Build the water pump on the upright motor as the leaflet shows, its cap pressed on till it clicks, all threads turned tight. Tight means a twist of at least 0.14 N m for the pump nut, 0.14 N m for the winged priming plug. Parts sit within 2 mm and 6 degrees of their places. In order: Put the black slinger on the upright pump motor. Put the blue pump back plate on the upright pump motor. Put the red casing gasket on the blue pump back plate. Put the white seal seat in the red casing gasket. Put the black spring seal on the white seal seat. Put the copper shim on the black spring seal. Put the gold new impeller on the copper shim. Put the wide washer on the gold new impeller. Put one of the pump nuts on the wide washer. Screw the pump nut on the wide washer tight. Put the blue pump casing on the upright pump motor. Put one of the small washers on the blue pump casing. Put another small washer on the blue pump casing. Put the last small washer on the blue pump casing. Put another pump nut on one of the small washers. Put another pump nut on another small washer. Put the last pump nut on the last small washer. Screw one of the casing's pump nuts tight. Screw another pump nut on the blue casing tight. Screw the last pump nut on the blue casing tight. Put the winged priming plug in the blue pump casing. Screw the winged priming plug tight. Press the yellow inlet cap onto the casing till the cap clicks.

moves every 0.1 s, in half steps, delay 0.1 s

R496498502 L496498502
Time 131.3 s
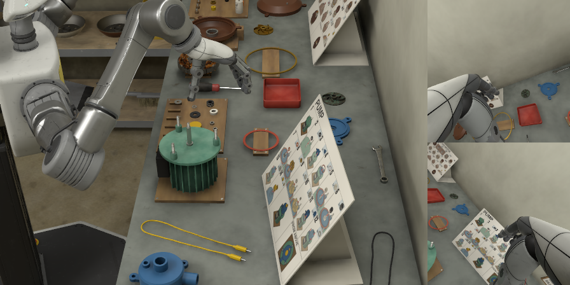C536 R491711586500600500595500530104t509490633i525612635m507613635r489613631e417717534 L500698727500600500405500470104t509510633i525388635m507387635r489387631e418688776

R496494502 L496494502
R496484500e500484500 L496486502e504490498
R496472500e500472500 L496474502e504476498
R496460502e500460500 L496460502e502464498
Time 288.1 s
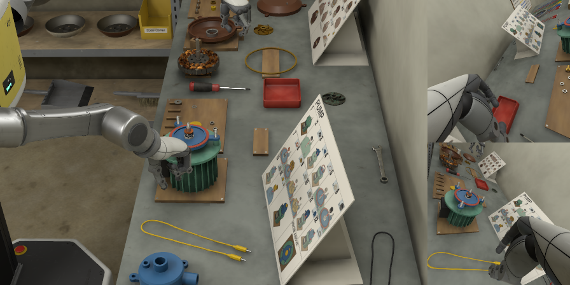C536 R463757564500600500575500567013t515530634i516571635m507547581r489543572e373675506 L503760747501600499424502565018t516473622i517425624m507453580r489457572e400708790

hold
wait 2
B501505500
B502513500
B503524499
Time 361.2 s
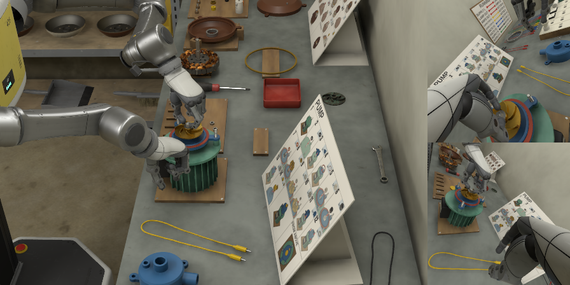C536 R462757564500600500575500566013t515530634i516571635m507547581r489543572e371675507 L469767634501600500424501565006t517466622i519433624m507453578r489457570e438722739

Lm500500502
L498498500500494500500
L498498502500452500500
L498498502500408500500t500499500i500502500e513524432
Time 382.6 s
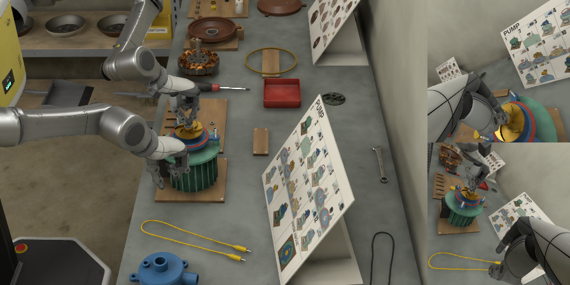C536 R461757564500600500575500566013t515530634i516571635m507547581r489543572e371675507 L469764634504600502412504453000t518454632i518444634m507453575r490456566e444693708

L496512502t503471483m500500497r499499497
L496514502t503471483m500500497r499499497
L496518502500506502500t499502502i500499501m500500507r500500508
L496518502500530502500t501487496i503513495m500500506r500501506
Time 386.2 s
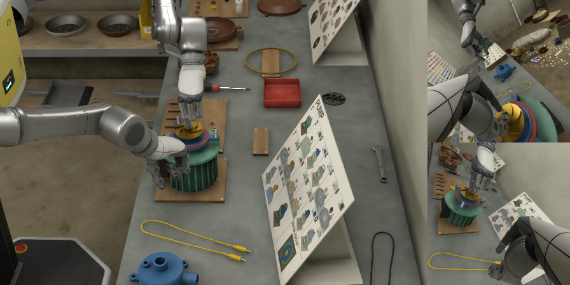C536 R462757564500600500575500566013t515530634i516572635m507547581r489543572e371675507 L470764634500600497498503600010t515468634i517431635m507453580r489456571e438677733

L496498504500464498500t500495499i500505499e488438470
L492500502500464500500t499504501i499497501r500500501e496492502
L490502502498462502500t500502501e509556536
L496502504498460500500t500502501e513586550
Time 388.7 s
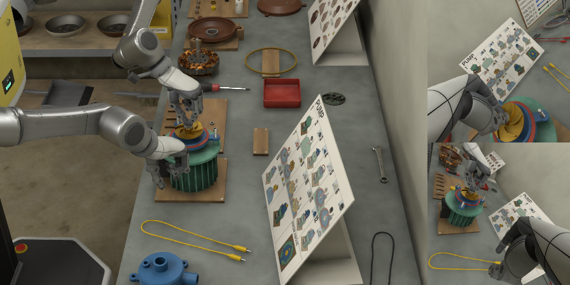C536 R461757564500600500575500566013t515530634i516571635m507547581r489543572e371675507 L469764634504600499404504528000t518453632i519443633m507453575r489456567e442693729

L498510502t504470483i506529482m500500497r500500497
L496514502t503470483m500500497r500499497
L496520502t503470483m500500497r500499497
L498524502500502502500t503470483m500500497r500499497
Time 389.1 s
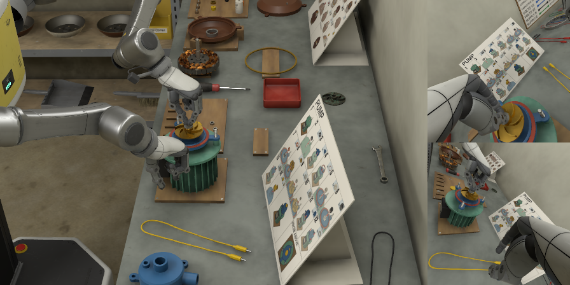C536 R461757565500600500575500566013t515530634i516571635m507547581r489543572e371675507 L469764634504600499404504528000t518453632i518443633m507453572r489456564e442693729

L498526502502522502500t503470483m500500497e498508512
L498526502502544502500t503470483m500499498r500499498e494506530
L498526504502556502500t503470483m500499498e491504540
L498526504500558502500t503470483r500498499e491502538
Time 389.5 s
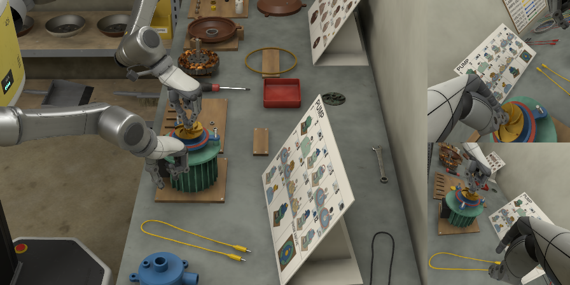C536 R461757565500600500575500566013t515530634i516571635m507547581r489543572e371675507 L469764634504600498412504547000t518454632i518443633m507452569r489455561e440691735

L498526504500560502500t503470483
L498526502502560502500t503470483
L498526502502558502500t503470483
L498526502502558502500t503470483
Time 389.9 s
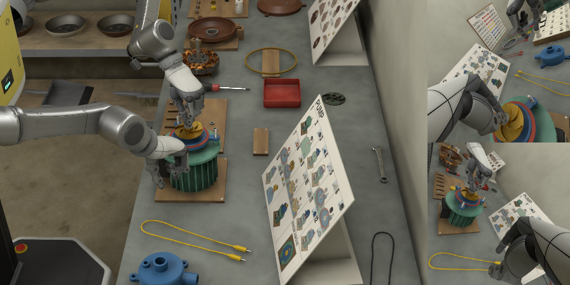C536 R461757565500600500575500566013t515530634i516571635m507547581r489543572e371675507 L469764634503600497439504579000t518454632i518443633m507452568r489453560e438686739

L496526502502560502500t503470483i506529483
L496526502502556502500t503470483e495416436
L498526502500536500500t503470483e497438440
L498524502t503470484e501482468
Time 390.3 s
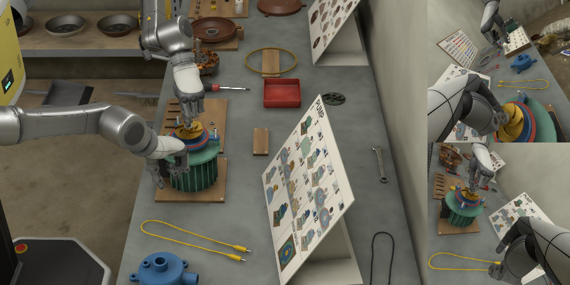C536 R461757565500600500575500566013t515530634i516572635m507547581r489543572e371675507 L470764634501600496474504597000t518454632i518443633m507452568r489453560e436669730

L498516502t502478489i504522488m500500502r500501502e502498486
L498506502t499496498i501505497m500503505r500501505e500494486
L496502500t498512502i499491501m500501510r500503509e500494488
L496502500t497515503i497488502m500501506r500501507e502498490
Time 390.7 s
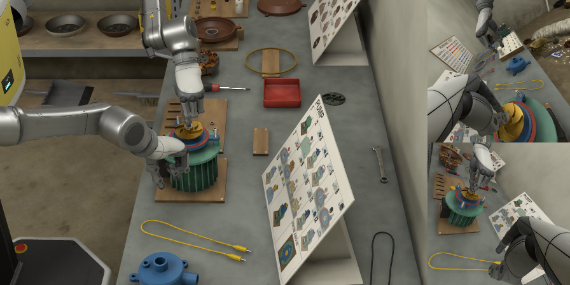C536 R462757565500600500575500566013t515530634i516572635m507547581r489543572e371676507 L470764634501600496477504597000t518454631i518442633m507453571r489454564e436667729

Lt497516503i497486503m500500504r500501505e502500492
L496500502t498511501i499494501m499500502r500501503
Lt500502500i500499500m499500502
Lt500498500i500502500m500500502
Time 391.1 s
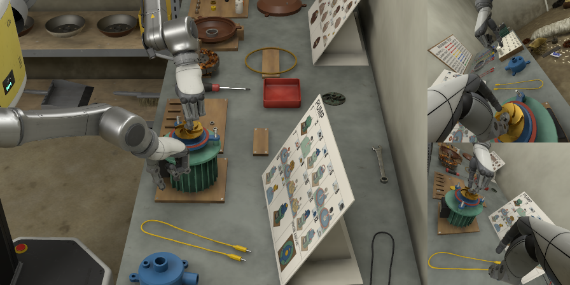C536 R461757564500600500575500566013t515530634i516571635m507547581r489543572e371675507 L470764634501600497477504597014t515471634i516430635m507453578r489457571e436666728

Li500501500m500500502
hold
Lt500499500m500499501
L494500502
hold
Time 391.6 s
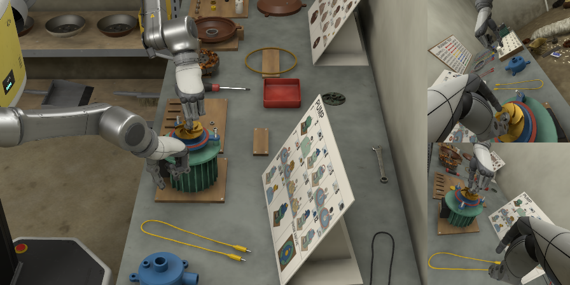C536 R462757564500600500575500566013t515530634i516571635m507547581r489543572e371675507 L470764634501600497477504597010t515468634i516430635m507453580r489457571e436667729

hold
hold
L496502502500488500500t500499500
L494502500502472500500t501494499i501506499r500500499
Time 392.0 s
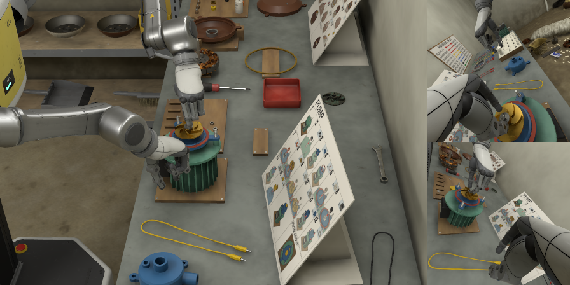C536 R461757564500600500575500566013t515530634i516571635m507547581r489543572e371675507 L470764634501600497476503597010t515468634i516430635m507453580r489457571e436668730

L494504504502446500500t500498500i500501500r500500501
L498502504500422500500t500496499i500504499r500499500
L498500502498408498500t500501500i500499500r500500501e516578508
L498498500498404496500
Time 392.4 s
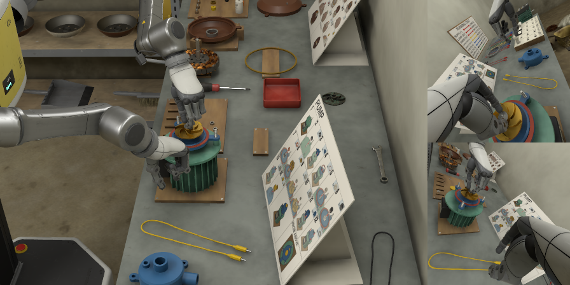C536 R462757565500600500575500566013t515530634i516571635m507547581r489543572e371675507 L469765634501600498437502577005t516464634i517434635m507453580r489456571e439686737

L496500498500406496500i500499501e519528444
L496500498500414498500
L496500500500434498500
L496500502502456500500e507498452
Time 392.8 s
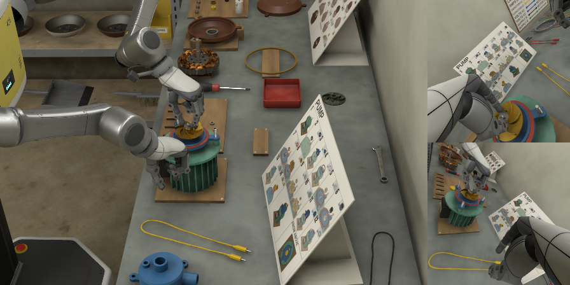C536 R461757564500600500575500566013t515530634i516571635m507547581r489543572e371675507 L469765633504600498402504519007t516466634i517432636m507453580r489457572e442691727

L498500504502478500500
hold
hold
L496500502
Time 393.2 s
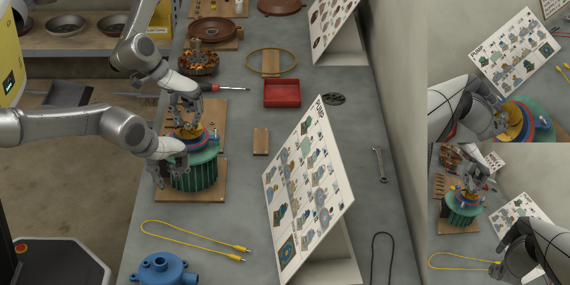C536 R461757565500600500575500566013t515530634i516571635m507547581r489543572e371676507 L469765634504600499401504510007t516466634i517432636m507453580r489457572e442690723

Lt500499500i500503499
Lt500496501i500506500
L498498502502500500500
Lt501496500i500500499
Lt501494499i500499499
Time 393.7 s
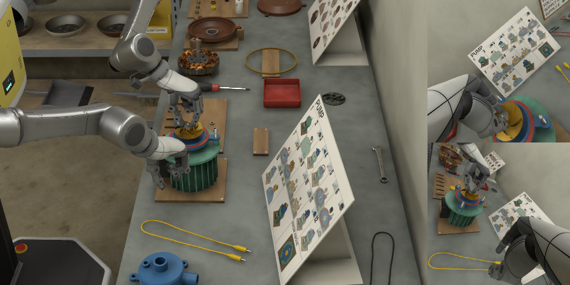C536 R462757564500600500575500566013t515530634i516571635m507547581r489543572e371676507 L469765634504600500401504510002t516463635i517435636m507453580r489457572e442689723

Lt501493499
L498500502t500499500i500501500
Lt501486495i502516495m500500498r500500498
Lt503472487i505530487m500500496r500500497
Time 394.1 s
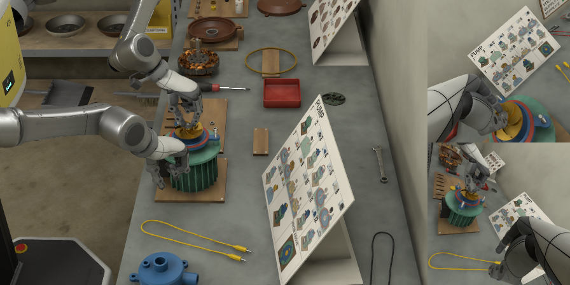C536 R461757564500600500575500566013t515530634i516571635m507547581r489543572e371676507 L469765634504600500401504510000t517460635i517435635m507453580r489457571e442689723

Lt505462479i508537479r500500497
Lt504463480i507536480m500500497r500500497
Lt503471484i505528484m500500497r500500497
Lt503470483i505529483m500500497r500500497
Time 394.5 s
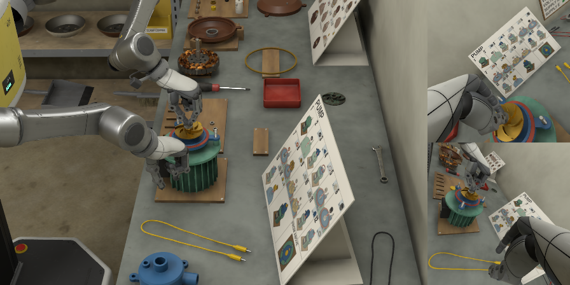C536 R461757564500600500575500566013t515530634i516572635m507547581r489543572e371676507 L469764634504600500401504510000t518453632i519443633m507452575r489457567e442689723

L498504504t504469483m500500497r500500497
L496502504t504469482m500500497r500499497
L496500504t504469482m500500497r500499497
Lt504469482m500500497r500499497
